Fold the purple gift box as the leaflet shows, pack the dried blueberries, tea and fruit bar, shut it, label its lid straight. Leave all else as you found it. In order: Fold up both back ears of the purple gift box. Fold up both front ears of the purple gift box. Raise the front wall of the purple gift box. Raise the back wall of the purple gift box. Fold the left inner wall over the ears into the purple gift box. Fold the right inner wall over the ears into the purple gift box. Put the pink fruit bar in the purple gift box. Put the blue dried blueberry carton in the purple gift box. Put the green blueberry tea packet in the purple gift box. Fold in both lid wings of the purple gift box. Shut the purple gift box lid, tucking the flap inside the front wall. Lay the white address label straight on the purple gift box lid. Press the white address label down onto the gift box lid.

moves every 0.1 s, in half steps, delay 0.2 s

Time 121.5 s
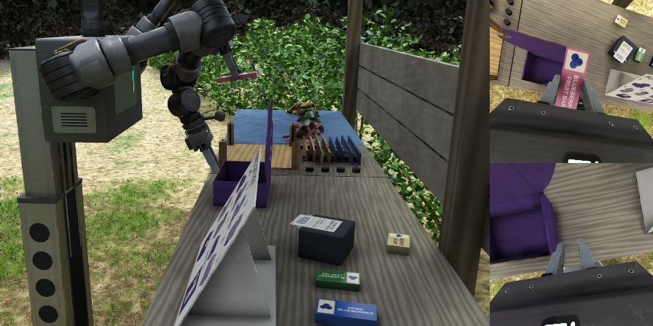C515 R476606618542591498496500400026e476501588 L491539635542591498495500400041e455458695

B496500558
B496500553
B496500548
B497500542
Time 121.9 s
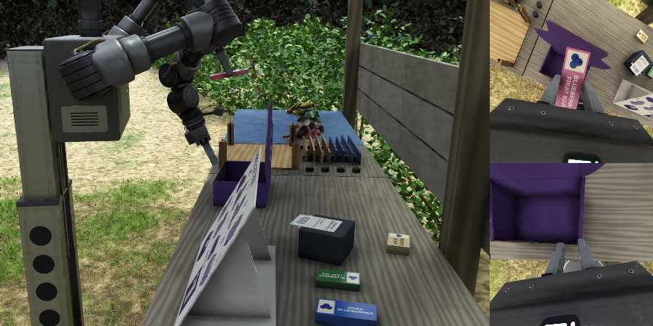C515 R474606637542591506515500401026e479501608 L484539656542591506515500401041e439458708

R499498497 L499498497 B497500535
B497500529
R501500498 B498500521
B499500515
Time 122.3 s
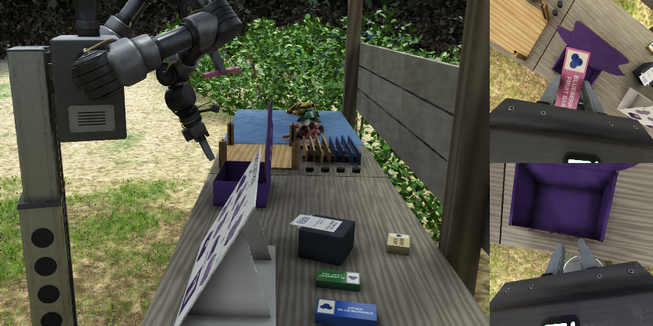C515 R470606649541591512528500404026e479501621 L478539670540591512527500404041e426458715

L502500496 B500500508
R501500498
hold
R501500498
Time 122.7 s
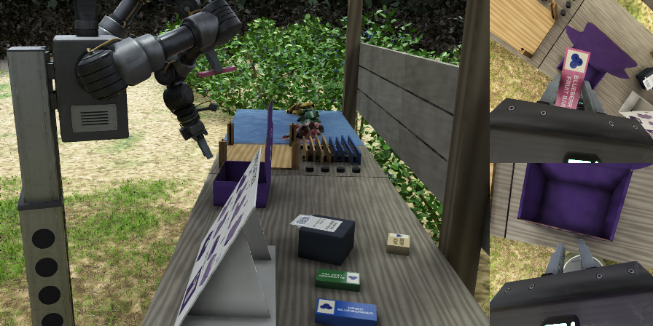C515 R468606654540591514532500405026e479501626 L475539674540591513532500405041e421457717

hold
hold
hold
hold
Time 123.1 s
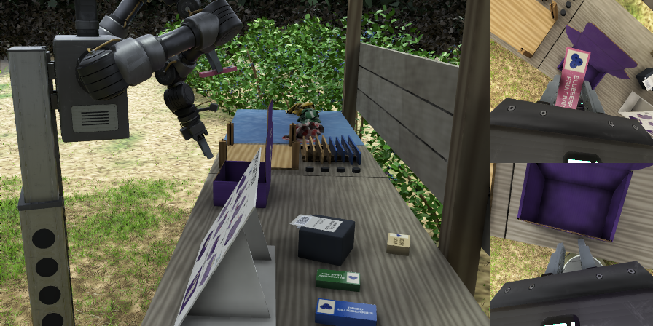C515 R469606653540591514532500405026e479501626 L476539674540591514532500405041e421457717

R527492455497506501503 L514550489500508504500
R556484412496514503507 L529600479501516507500
R572482393496516504500 L539624472500520509500
R575482392495516506506 L540624469500522509500e579574486
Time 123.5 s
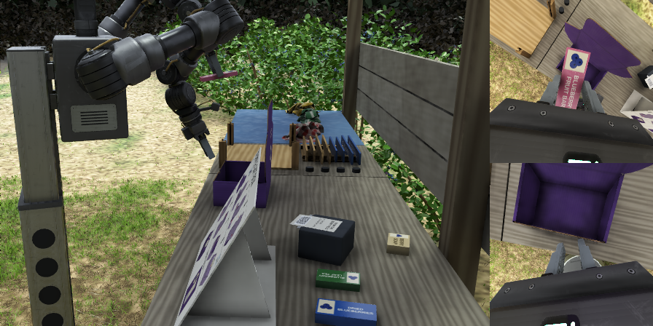C515 R470606650540591512531499405026e481500623 L476542674539591513530500405041e424459717

R572478397497514505500 L536620473500520509500e571576484
R568474400496514504504 L530620477498520508500e568584485
R566474401496514504500 L530618477498520508500e563588487
R569476403497514505503 L532618476498522508500e556592486
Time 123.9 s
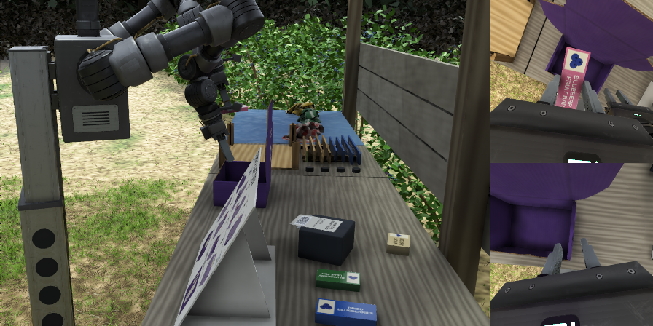C515 R486601628538592506520498402036e493496596 L485569668534594508515502401041e441476714

R573478400497512505500e499492347 L535622475497522505500e552596486
R572480397497510505504e488496355 L535618475497520505500e542594483
R569480398498510504500 L530608477497518505500
R567480399498512504504 L525590481498516504500
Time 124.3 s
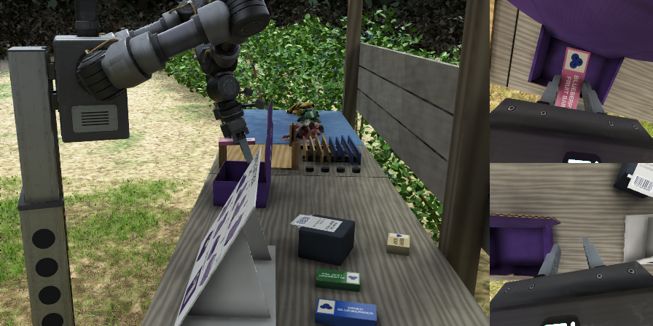C515 R503596604534594500510496401047e496494563 L492599662529596501498501400041e454495710

R565484398500512504500e469532375 L514552489499510502500
R564488396500510504504e467540384 L505518498
R560496394499508506500
R560500391499508506504
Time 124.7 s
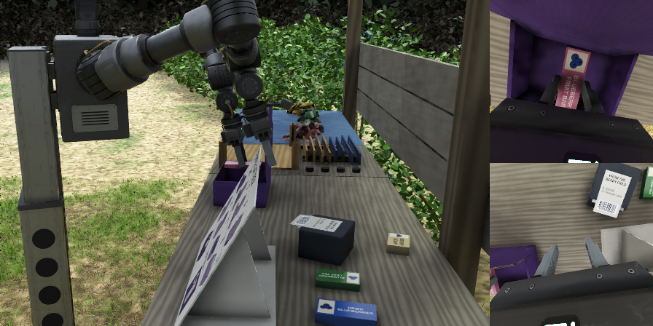C515 R517592582530595497502496400055e490497534 L497614659526597498489500401041e460511707

R555506391498508504500
R553510390499508502504 L500498500
R552518389501508503500
R545524388501508503504
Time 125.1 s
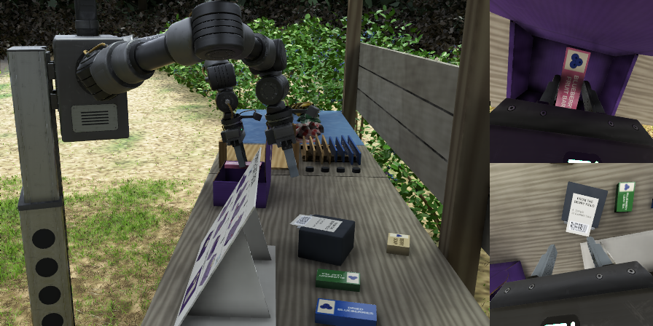C515 R529593558526597495496496400063e483505515 L497614659526597497489500401041e460511707

R541530388501508503500e474544458
R538532389500506500503e480550465
R534538389500506500500
R529542389500506500504
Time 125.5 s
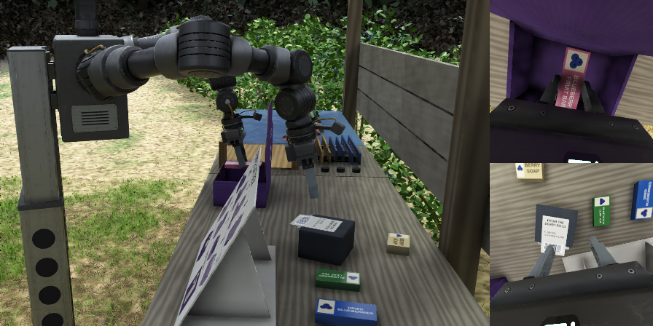C515 R538599534522597495490497401070e476513504 L497614659526597497489500401041e460511707

R522544390501506498500e484538478
R518546390501506498503e485538481
R509548388501506498500e488536485
R506548391500506496503
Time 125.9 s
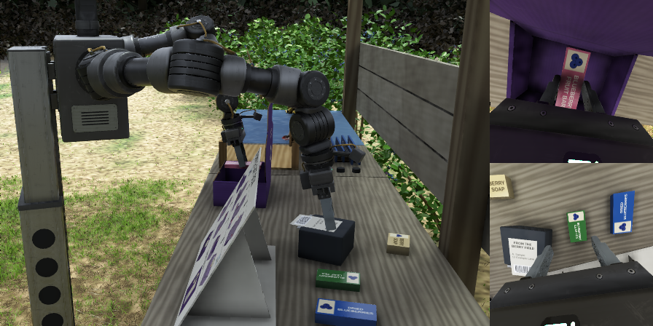C515 R544608509522597495486498401077e472522499 L497614659526597497489500401041e460511707

R500546394500506496500
R493542402500504496500
R490534414500504496500
R490526432
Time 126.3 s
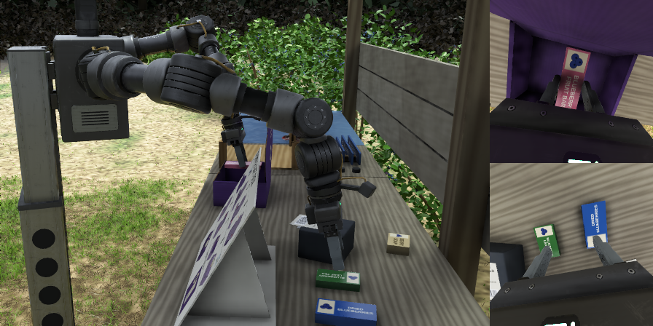C515 R544618486523597495481500402080e470529496 L497614659526597497489500401041e460511707

R495514462499502497500
hold
hold
hold
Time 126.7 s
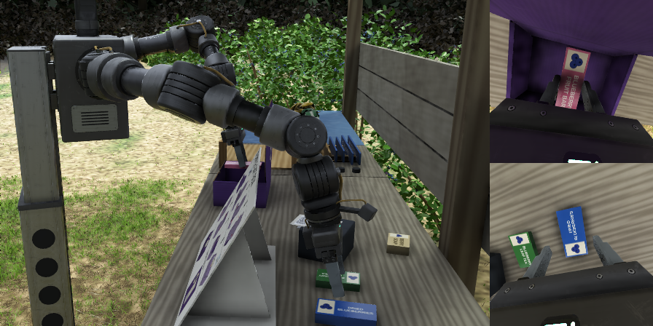C515 R542623473525597495480500402080e469533496 L497614659526597497489500401041e460511707

R499500502
hold
L499500502
hold
